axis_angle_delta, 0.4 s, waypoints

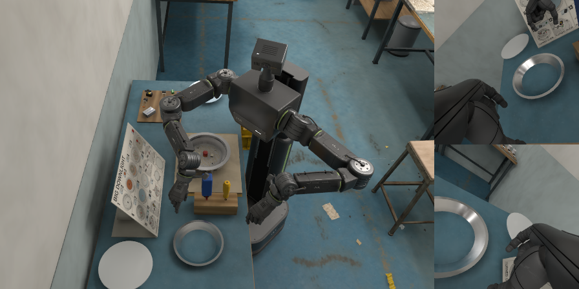R 596 54 133, -1 -1 -100, 95 31 -1, 35, tips 13 7 104, 13 74 105, 5 36 62, -9 34 55, -18 33 50. L 453 323 184, -1 0 -100, -96 28 1, 36, tips 13 -7 104, 12 -74 105, 5 -37 62, -8 -34 56, -18 -33 50. Base. Camera 1137 692 1410, -51 -44 -74, -69 72 5

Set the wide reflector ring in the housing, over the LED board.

right position: 4.6 1.4 -6.0; rotation: 0.15 -0.46 0.88 1.0; gripper: 2.2; thumb: 0.0 0.8 0.0; index: 0.0 -1.1 0.0; middle: 0.0 0.0 0.1; ring: 0.0 0.0 -0.2; little: 0.1 0.0 0.0
left position: 7.5 -2.1 -8.1; rotation: 0.01 -0.03 1.00 18.1; gripper: 2.2; thumb: 0.0 -0.9 0.0; index: 0.0 1.1 0.0; middle: 0.0 0.0 0.1; ring: 0.0 -0.1 0.0; little: 0.0 0.0 0.0
base: 0.0 0.0 0.0
